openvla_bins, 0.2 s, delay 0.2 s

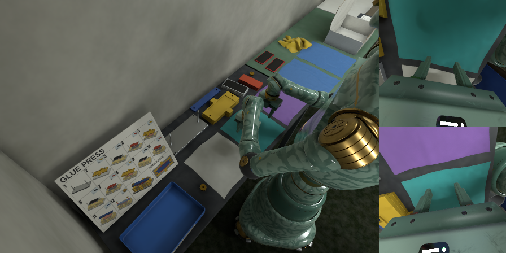R 397 -75 1230, 0 59 80, 71 57 -42, 55. L 268 35 1152, 0 61 80, 71 56 -43, 55. Base. Camera 992, 0 -60 -80

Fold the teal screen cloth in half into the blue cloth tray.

129 132 133 128 128 128 127 128 131 133 128 128 128 128 128 128 128
